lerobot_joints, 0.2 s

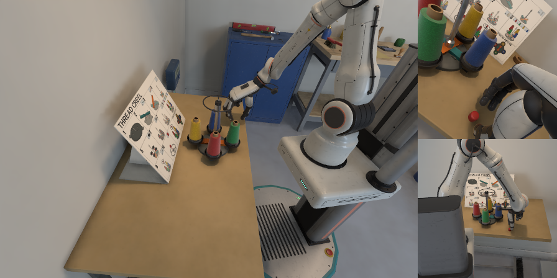R joints 77 17 132 57 43 -138, 284 -374 51, 0 1 -100, 99 -13 0, 39, tips 22 35 177, 34 94 178, 9 96 178, -14 57 94, -30 55 85. Torso joints 508. Base. Camera 634 458 666, -18 -72 -66, -98 18 8
{"j1.pos": 76.6, "j2.pos": 17.4, "j3.pos": 131.6, "j4.pos": 56.5, "j5.pos": 43.3, "j6.pos": -138.2, "grip.pos": 28, "thumb_x.pos": 21.6, "thumb_y.pos": 35.1, "thumb_z.pos": 176.8, "index_x.pos": 33.7, "index_y.pos": 94.3, "index_z.pos": 178.2, "middle_x.pos": 8.8, "middle_y.pos": 95.7, "middle_z.pos": 178.0, "ring_x.pos": -14.1, "ring_y.pos": 57.0, "ring_z.pos": 93.9, "little_x.pos": -30.0, "little_y.pos": 55.4, "little_z.pos": 84.8, "t1.pos": 508.0, "forward.pos": 0.0, "left.pos": 0.0, "turn_left.pos": 0.0}

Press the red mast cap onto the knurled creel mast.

{"j1.pos": 76.6, "j2.pos": 17.4, "j3.pos": 131.9, "j4.pos": 57.3, "j5.pos": 43.1, "j6.pos": -139.0, "grip.pos": 24, "thumb_x.pos": 21.6, "thumb_y.pos": 38.8, "thumb_z.pos": 176.8, "index_x.pos": 33.6, "index_y.pos": 91.4, "index_z.pos": 178.2, "middle_x.pos": 8.8, "middle_y.pos": 91.8, "middle_z.pos": 178.0, "ring_x.pos": -14.1, "ring_y.pos": 57.1, "ring_z.pos": 94.1, "little_x.pos": -29.5, "little_y.pos": 55.4, "little_z.pos": 84.8, "t1.pos": 508.0, "forward.pos": 0.1, "left.pos": 0.0, "turn_left.pos": 0.0}
